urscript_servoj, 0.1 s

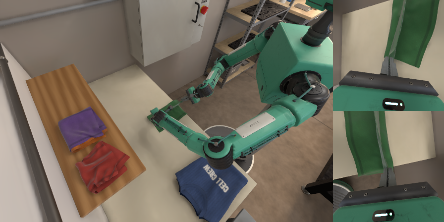R joints 32 18 -71 105 -4 -90 14, 535 -20 887, 64 -8 -76, 62 -52 58, 2. L joints 68 39 -98 76 104 -31 -112, 698 171 889, 28 -55 -79, -62 52 -59, 2. Torso joints 777. Base. Camera 553 746 1776, 7 -58 -81, -98 -20 5
servoj([0.5547, 0.3084, -1.2383, 1.8310, -0.0704, -1.5675, 0.2367]) # right
rq_move(250) # right
servoj([1.1950, 0.6826, -1.7171, 1.3255, 1.8148, -0.5490, -1.9517]) # left
rq_move(250) # left
set_torso([0.777])
set_base([0.000, 0.000, 0.0000])

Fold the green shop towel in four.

servoj([0.5369, 0.2853, -1.2991, 1.7923, -0.1581, -1.5625, 0.2813]) # right
rq_move(254) # right
servoj([1.1260, 0.7180, -1.6845, 1.3432, 1.8276, -0.4801, -2.0315]) # left
rq_move(255) # left
set_torso([0.778])
set_base([0.000, 0.000, 0.0003])
